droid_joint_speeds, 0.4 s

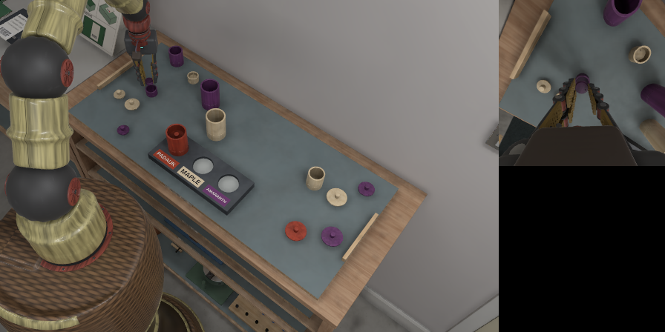R joints -10 37 32 72 0 39 -8, 678 116 93, 0 0 -100, 31 -95 0, 26. Torso joints 420. Base. Camera -311 -482 1232, 55 13 -83, 28 -96 3

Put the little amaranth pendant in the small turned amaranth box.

[0.01, -0.01, 0.00, 0.01, 0.00, 0.00, -0.01, 0.83, 0.000, 0.000, 0.000, 0.000]
